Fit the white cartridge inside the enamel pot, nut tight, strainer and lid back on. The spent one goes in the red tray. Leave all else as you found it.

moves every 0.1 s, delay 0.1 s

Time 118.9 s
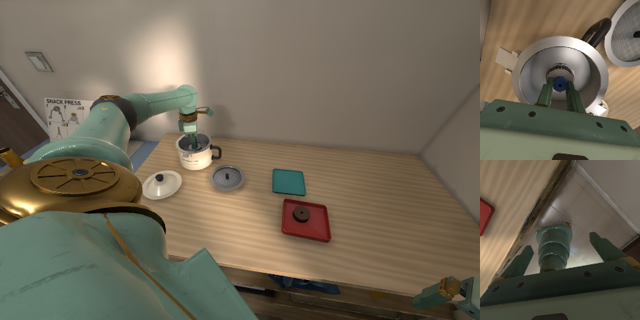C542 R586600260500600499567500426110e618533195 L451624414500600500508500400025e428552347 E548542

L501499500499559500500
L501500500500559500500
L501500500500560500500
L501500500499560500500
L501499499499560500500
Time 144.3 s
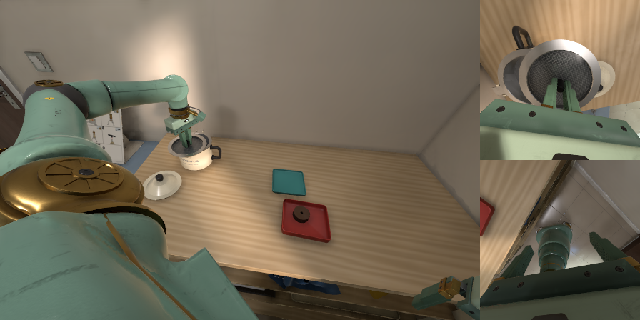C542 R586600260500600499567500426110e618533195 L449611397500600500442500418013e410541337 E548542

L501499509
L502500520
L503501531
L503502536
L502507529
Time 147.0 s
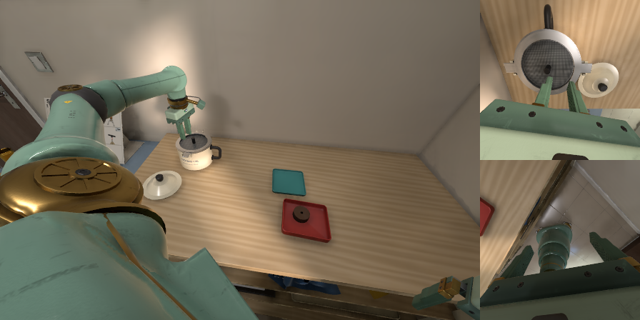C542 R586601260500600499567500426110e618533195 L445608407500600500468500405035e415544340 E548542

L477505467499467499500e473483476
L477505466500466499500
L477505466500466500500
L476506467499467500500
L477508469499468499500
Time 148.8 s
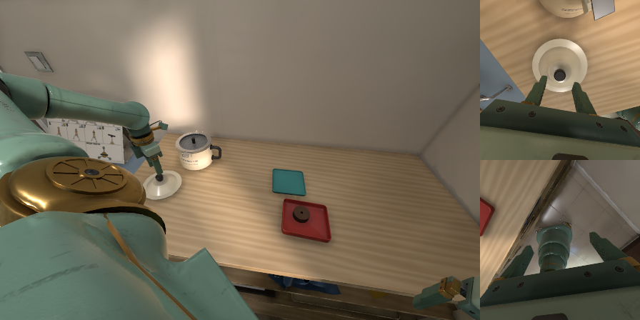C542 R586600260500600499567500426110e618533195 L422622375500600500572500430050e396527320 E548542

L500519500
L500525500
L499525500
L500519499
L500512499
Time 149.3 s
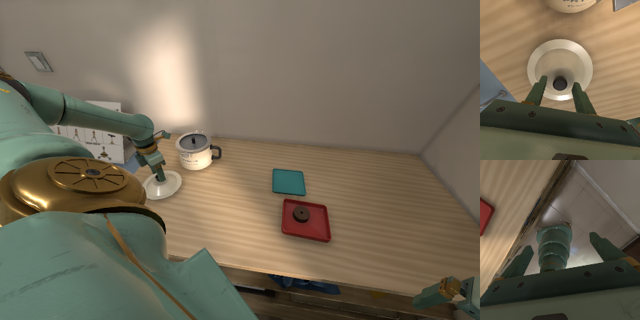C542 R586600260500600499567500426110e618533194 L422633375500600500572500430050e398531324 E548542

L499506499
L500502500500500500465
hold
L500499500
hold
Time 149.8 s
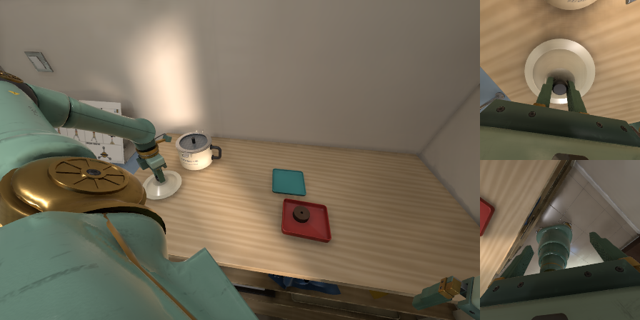C542 R586600260500600499567500426110e618533194 L422636375500600500572500430027e399532325 E548542

L500498500
L500494500e497499496
L500488500e495497493
L500480499e494494491
L500471499
L500459500
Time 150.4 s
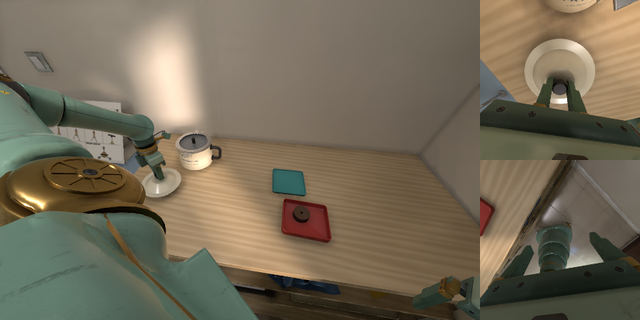C542 R586600260500600499567500426110e618533194 L422631375500600500572500430027e398531323 E548542

L501449501500499500500
L502448506500496500500
L504454513500492500500
L507470525500486500500e506503511
L510484535500480500500
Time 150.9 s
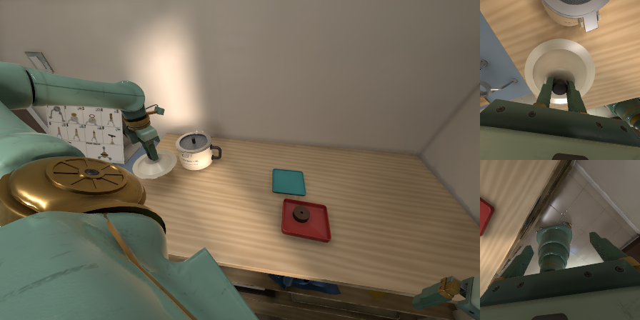C542 R586600260500600499567500426110e618533195 L423606378500600500576500435027e395523317 E548542

L512494542500476500500
L513499545501475501500
L513501544501475501500
L512501542502476500500
L510502536502479500500
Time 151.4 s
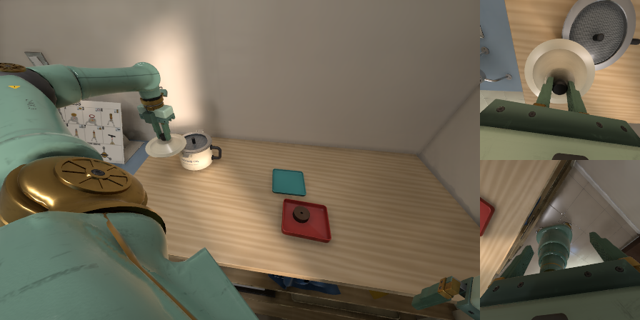C542 R586601260500600499567500426110e618533195 L429603399500600499596500472027e405534332 E548542

L508501529501483500500
L506501520501488501500
L504500513501492501500
L502500506
hold
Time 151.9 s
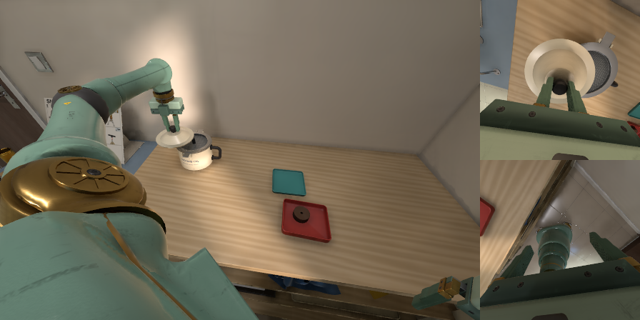C542 R586601260500600499567500426110e618533194 L433604413500600500600500500027e417546342 E548542

L500499500
hold
hold
hold
hold
L509498500
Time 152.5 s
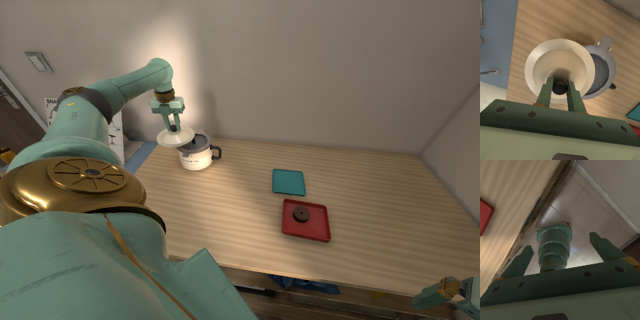C542 R586601260500600499567500426110e618533195 L434604414500600500600500501027e418546343 E548542

L520498500
L531498501
L537499501
L531505501
L520510501500500499500
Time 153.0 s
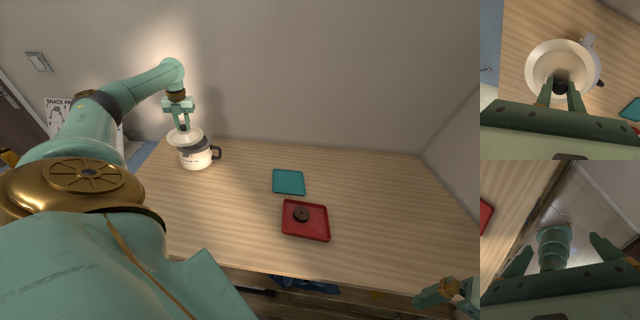C542 R586601260500600499567500426110e618533195 L446603414500600500600500501027e423549345 E548542

L509512500
L502511499
L499510499
L500509500
L500505500
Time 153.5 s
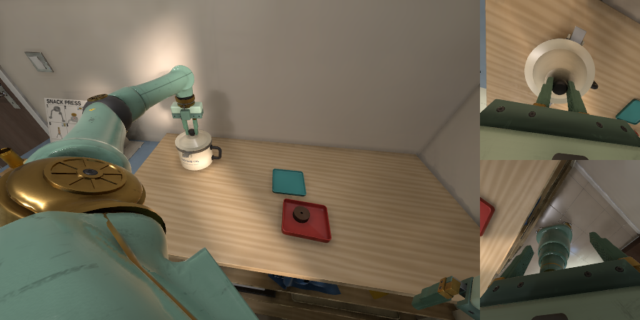C542 R586601260500600499567500426110e618533195 L451610415501600500600499501027e426552346 E548542

hold
hold
L500500499500500501515
hold
hold
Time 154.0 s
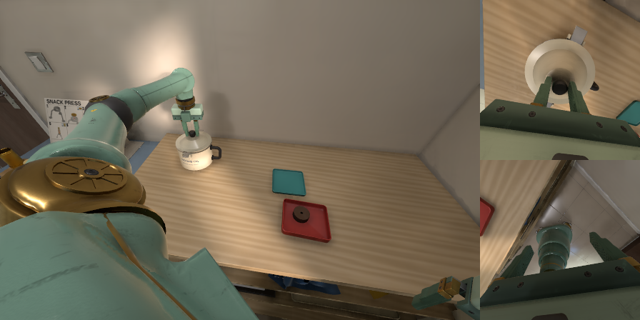C542 R586601260500600499567500426110e618533195 L451611415500600500600500501042e426552346 E548542

hold
L499495500
L499485500
L499473498
L498461496
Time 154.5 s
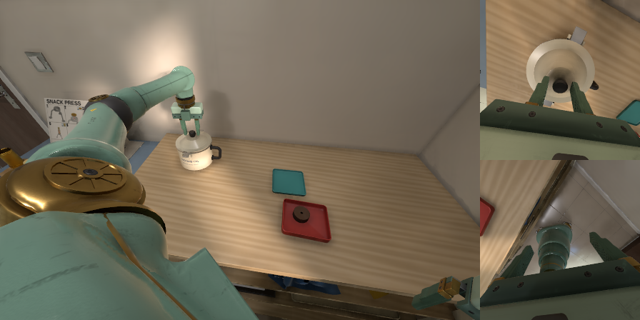C542 R586601260500600499567500426110e618533195 L451608415500600500600500501042e426551346 E548542

L495456493
L491457488
L489462485
L488467484
L490475486500500500528
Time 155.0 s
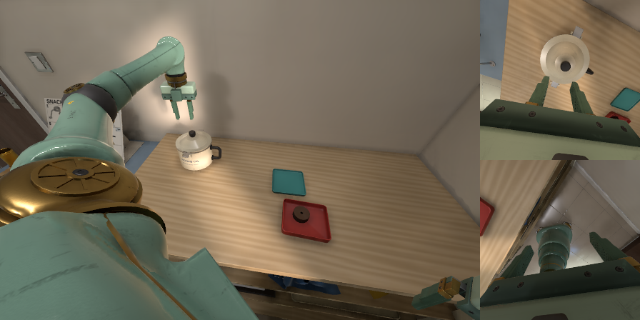C542 R586601260500600499567500426110e618533195 L448587410500600500600500501042e420544344 E548542

L493483490
L496490494
L498496497
hold
hold
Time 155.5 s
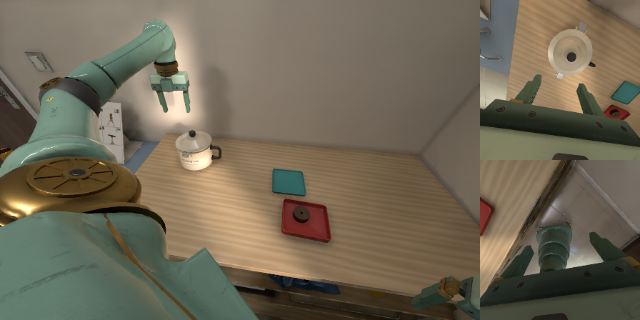C542 R586601260500600499567500426110e618533195 L444579406500600501600500501070e415541341 E548542

L500499499
hold
hold
hold
hold
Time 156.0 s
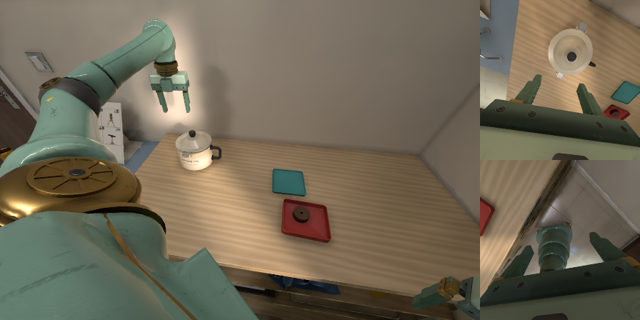C542 R586601260500600499567500426110e618533195 L444579405500600500600500501070e415541341 E548542

hold
hold
hold
hold
hold
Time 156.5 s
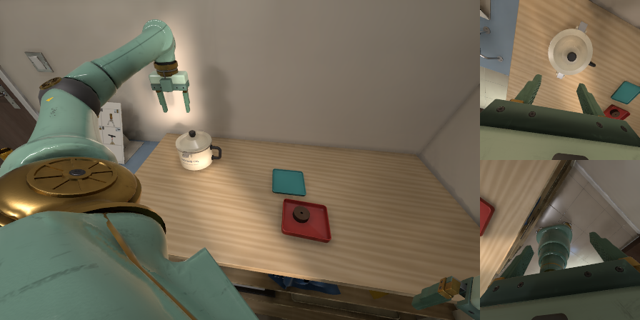C542 R586601260500600499567500426110e618533195 L444579405500600500600500501070e415541341 E548542

done
